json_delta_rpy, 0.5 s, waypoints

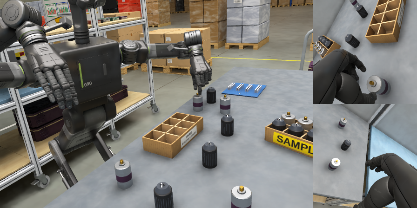R 497 -304 252, 0 1 -100, 100 0 0, 96, tips 15 -12 123, 21 106 124, 4 106 125, -13 107 122, -28 104 102. L 439 279 95, 0 0 -100, -83 56 0, 32, tips 15 -15 124, 15 -79 125, 6 -44 74, -10 -40 66, -21 -39 59. Base. Camera 1139 -531 456, -72 59 -36, 66 75 -9

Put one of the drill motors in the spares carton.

{"right": {"position": {"x": 0.1, "y": 0.0, "z": 0.0}, "thumb": {"thumb_x": -0.1, "thumb_y": 0.0, "thumb_z": 0.0}}, "left": {"position": {"x": -0.3, "y": -0.6, "z": -32.4}, "grip": 0.34, "thumb": {"thumb_x": -0.4, "thumb_y": 0.4, "thumb_z": 0.1}, "index": {"index_x": 0.0, "index_y": -0.2, "index_z": 0.0}, "middle": {"middle_x": 0.0, "middle_y": 0.0, "middle_z": 0.1}, "ring": {"ring_x": -0.1, "ring_y": -0.3, "ring_z": 0.5}, "little": {"little_x": 0.3, "little_y": 0.1, "little_z": -0.1}}, "base": {"forward": 0.0, "left": -0.1, "turn_left": 0.0}}
